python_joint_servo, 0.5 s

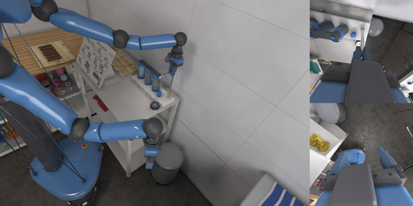R joints 9 30 85 0 -115 -9, 592 -300 157, 0 0 -100, 0 -100 0, 94. L joints 0 65 37 1 -103 37, 736 212 259, -3 -1 -100, 60 -80 -1, 11. Torso joints 731. Base. Camera 523 -698 931, 10 69 -72, 99 -4 11
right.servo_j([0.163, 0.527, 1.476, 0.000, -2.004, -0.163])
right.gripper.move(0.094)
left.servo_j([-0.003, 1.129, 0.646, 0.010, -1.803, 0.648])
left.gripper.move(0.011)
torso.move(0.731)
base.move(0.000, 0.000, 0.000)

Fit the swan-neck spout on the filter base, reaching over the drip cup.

left.servo_j([-0.003, 1.124, 0.620, 0.008, -1.770, 0.649])
left.gripper.move(0.000)
